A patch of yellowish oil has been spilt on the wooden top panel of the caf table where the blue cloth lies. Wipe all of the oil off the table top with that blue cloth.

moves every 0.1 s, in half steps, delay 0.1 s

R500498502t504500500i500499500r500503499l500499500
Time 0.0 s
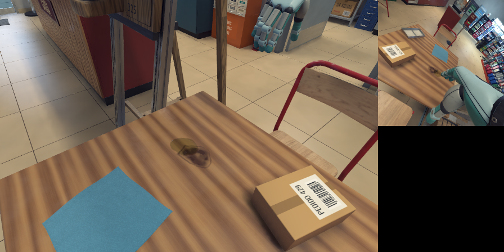C542 R553551387500600500422500437096t515488623i521606624m504606625r487607622l472604602e479492413

Rt518509501i500501500l500495503
Rt518519502i500500499
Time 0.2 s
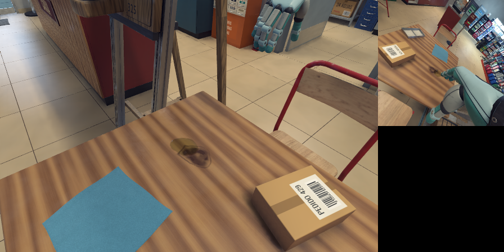C542 R553551387500600500422500437096t517488623i521605624m504606625r487608621l472603603e479492413

Rt514534503i500497501l500496503
Rt508532501i500496501l500498501
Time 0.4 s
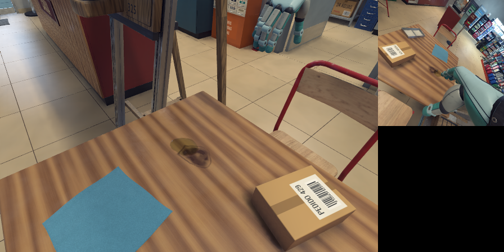C542 R553551387500600500422500437090t531500625i521605624m504606625r487609621l472600605e479492413

Rt506530498i500494501
Rt506520497i500497500
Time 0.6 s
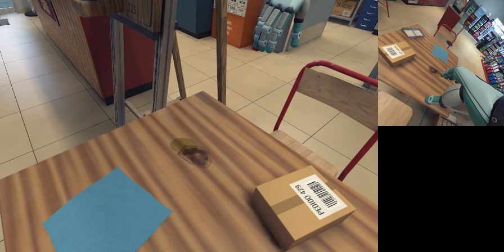C542 R553551387500600500422500437067t535522626i521602625m504606625r487609621l472599605e479492413

Rt506511497i500497500
Rt506505498i500497500
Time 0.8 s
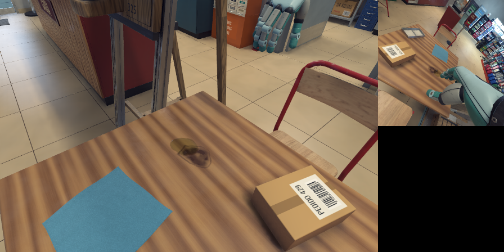C542 R553551387500600500422500437053t539534624i521599625m504606625r487609621l472599605e479492413

Rt506502498
Rt506501499
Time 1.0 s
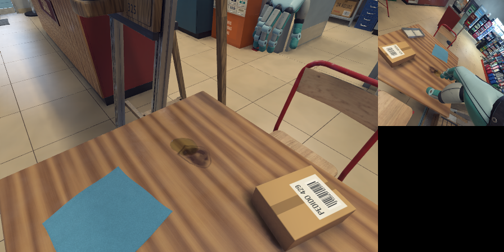C542 R553551387500600500422500437050t543537623i521597625m504606625r487609621l472599605e479492413

Rt506500498
Rt506500498
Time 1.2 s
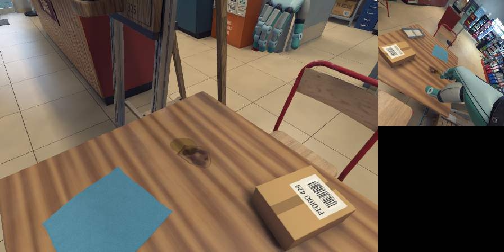C542 R553551387500600500422500437049t547537622i521596625m504606625r487609621l472599605e479492413

Rt506500498
Rt506500498
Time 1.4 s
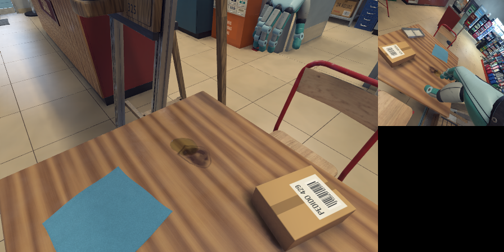C542 R553551387500600500422500437049t550537620i521596625m504606625r487609621l472599605e479492413

Rt506501498
Rt506501498
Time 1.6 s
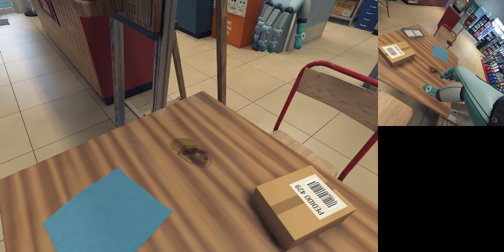C542 R553551387500600500422500437049t554537619i521596625m504606625r487609621l472599605e479492413

R497496503t506501498
Rt506501497
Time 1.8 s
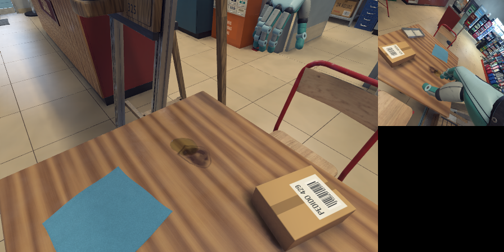C542 R553551387500600500422500437048t558538618i521596625m504606625r487609621l472599605e479492413

Rt506501497
Rt506501497
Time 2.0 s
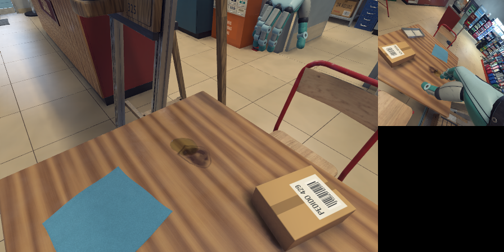C542 R553551387500600500422500437048t562538616i521596625m504606625r487609621l472599605e479492413

Rt506501497
Rt507501496
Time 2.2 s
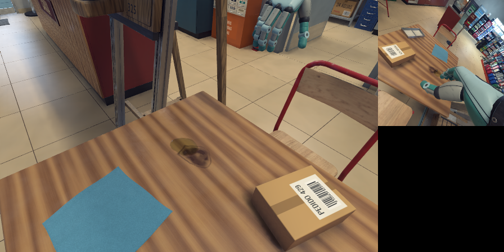C542 R553551387500600500422500437047t565539615i521596625m504606625r487609621l472599605e479492413

Rt510502493
R494500499t513504491
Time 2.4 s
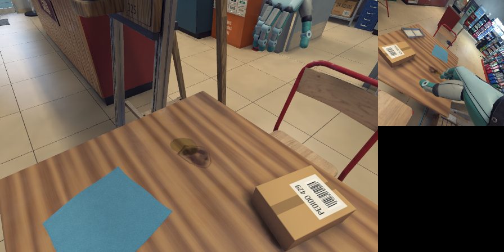C542 R553551387500600500422500437046t570540612i521596625m504606625r487609621l472599605e479492413

R478506487496496501500t514505489e480476491
R456512467492494500500t513506488e461452483
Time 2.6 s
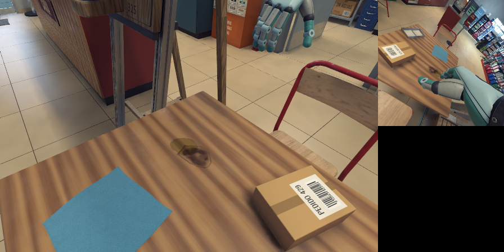C542 R553551387500600500422500437044t578542606i521596625m504606625r487609621l471599605e478492413

R430520446485490501500t511505488l501500500e443428478
R411528432484490500500e430426473
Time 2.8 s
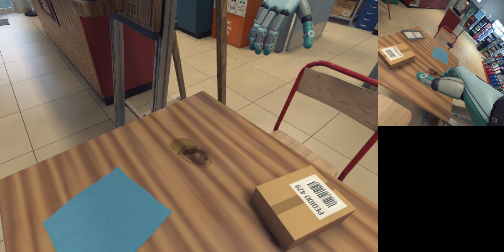C542 R549552384500600497424498435040t587546599i521596625m504606625r487609621l471599605e476488412

R401534425481488502500
R397536422481488502500
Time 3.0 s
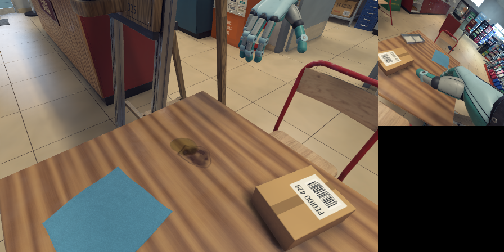C542 R542555377500600492426495433038t591548593i521596625m504606625r487609621l471599605e470482410

R397538422481488502500
R399540423481488502500t500501500
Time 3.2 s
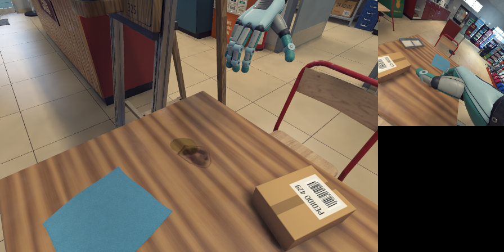C542 R533558370500599486429490431038t591548593i521596625m504606625r487609621l471599605e464478406

R401542425481486502500
R403542425481486502500
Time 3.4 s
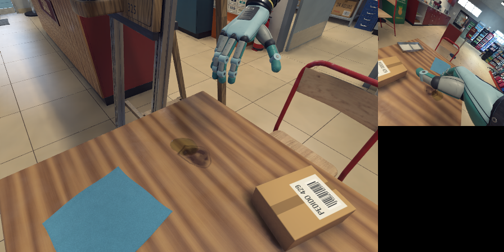C542 R525562363500598481431486429038t591548593i521596625m504606625r487609621l471599605e457476403

R403544425481486502500
R403548425481488502500
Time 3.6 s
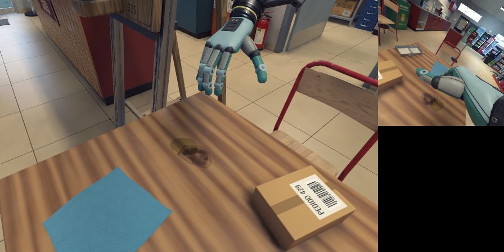C542 R516566356501597475435482427037t591549593i521596625m504606625r487609621l471599605e451474400

R403552425481488502500t500499500
R402554427479488501500
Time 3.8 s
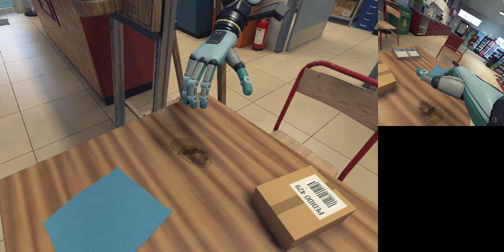C542 R508570349501595470437477425037t591549593i521596625m504606625r487609621l471599605e446474397

R404556428479486501500
R406560430479486501500e448526467
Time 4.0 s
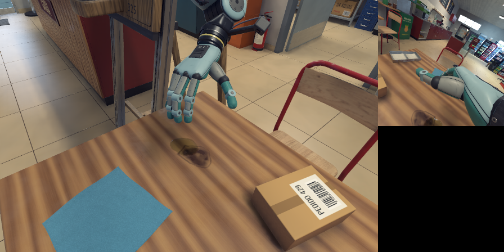C542 R500575343502593464440473425038t591548593i521596625m504606625r487609621l471599605e442474395

R407564431481486502500
R409568431481488502500t500501500
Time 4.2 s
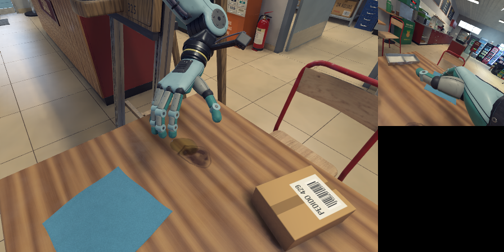C542 R492580336503591459444468424038t591548593i521596625m504606625r487609621l471599605e437476392

R413572432482488500500
R414578436480488499500
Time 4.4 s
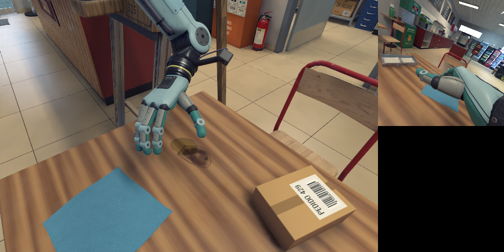C542 R485586330504589455447464424038t592548593i521596625m504606625r487609621l471599605e433479389

R418584439479486501500
R421588442479486501500
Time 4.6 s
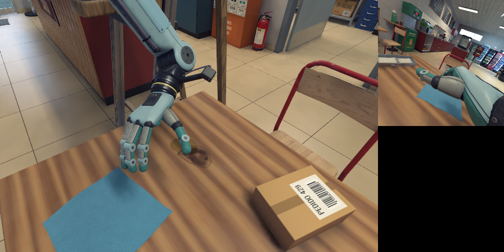C542 R477593324506586450449459424038t591548593i521596625m504606625r487609621l471599605e430484387

R430592448481486502500t500499500
R439592455482488500500
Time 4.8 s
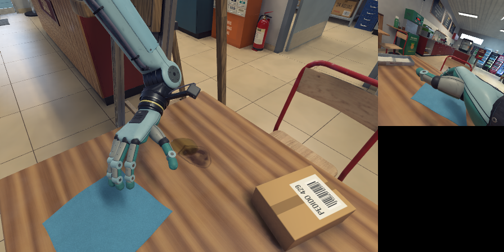C542 R471600319508583445453455424038t592548593i521596625m504606625r487609621l471599605e428490384

R453582466485490501500
R466566478487492501500
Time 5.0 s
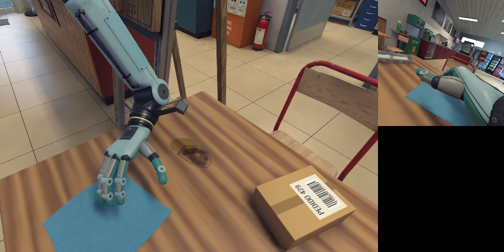C542 R466608314510581442456451425038t591548593i521596625m504606625r487609621l471599605e426497381

R482540488t500501500
R491518496
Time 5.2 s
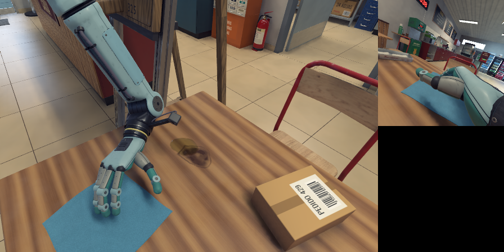C542 R463614312511579439458448426038t591548593i521596625m504606625r487609621l471599605e425504380

hold
hold
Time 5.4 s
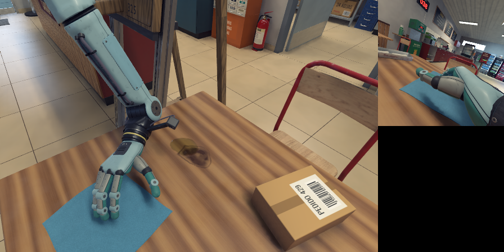C542 R463615312511578438458448426038t592548593i521596625m504606625r487609621l471599605e425507379

Rt500499500
hold
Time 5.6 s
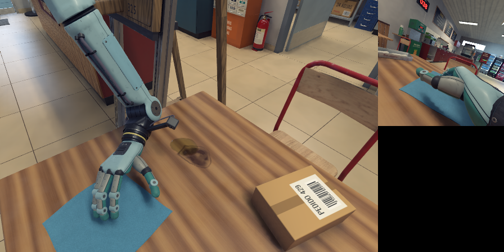C542 R463615312511578438458447426037t591549593i521596625m504606625r487609621l471599605e425507379

R501508502
R501524502
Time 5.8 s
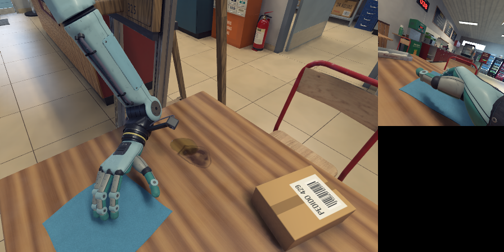C542 R463615312511578438458447426038t591548593i521596625m504606625r487609621l471599605e425507379

R501536502t500501500
R501540502
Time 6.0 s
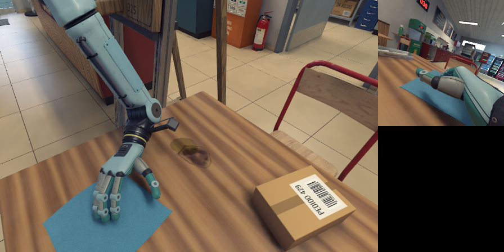C542 R463618312511578438458448426038t592548593i521596625m504606625r487609621l471599605e425508379

R501534502
R501528502
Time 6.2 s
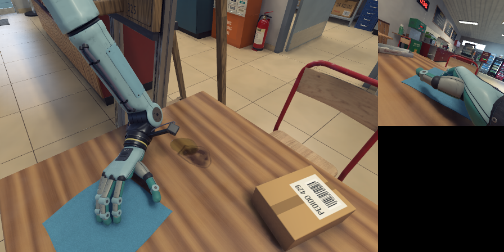C542 R463621312511578438458448426038t592548593i521596625m504606625r487609621l471599605e426511379

R501518502t500499500
hold
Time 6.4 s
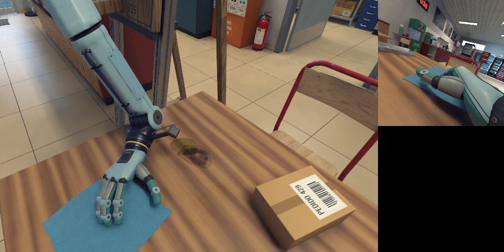C542 R463623312511577438458447426039t591549593i521598625m504608625r488612620l471599605e426514379

hold
hold
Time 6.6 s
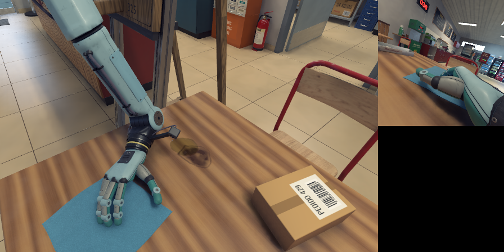C542 R463623312510577437458446427041t592548593i521599625m504609624r488613619l471600604e427515379

R509506514505496497500t500501500
R520502527505494497500
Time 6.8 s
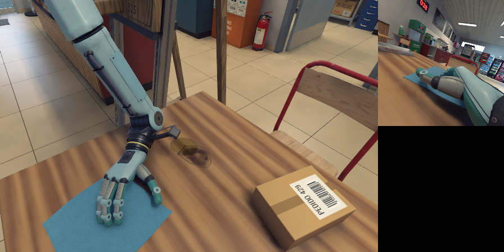C542 R463623312510577437458446427041t592548593i521599625m504609624r488613619l471600604e427515379

R536500548505492497500
R547500563505490497500
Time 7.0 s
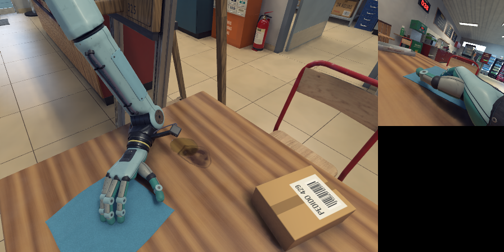C542 R465623314512577438460446426041t592548593i521599625m504610624r488613619l472600604e427514379

R560502578505488497500t500499500
R571502591505486497500
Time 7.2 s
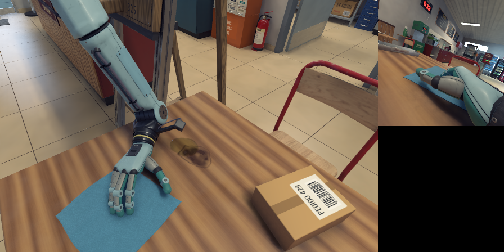C542 R469623319514578439462447424040t591549593i521599625m504609625r488613619l472600604e429514380

R581502601504484499500
R586502607504484499500
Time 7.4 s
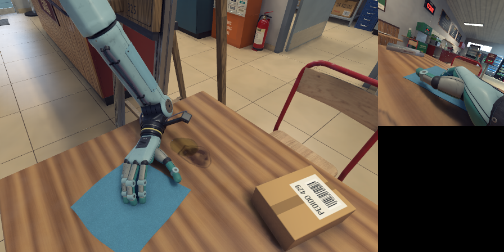C542 R475623327516578440464447423041t591548593i521599625m504609625r488613619l472600604e432513380

R587502609504482499500
R589502610505482497500t500501500
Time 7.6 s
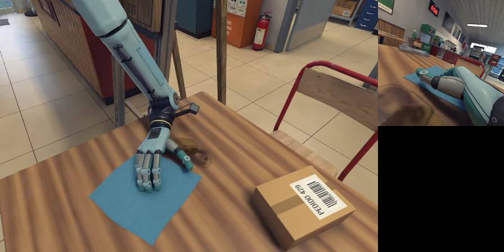C542 R482623336519578441468448421041t592548593i521599625m504609625r488613619l472600604e437513382

R589502611505482497500
R589502610504484499500
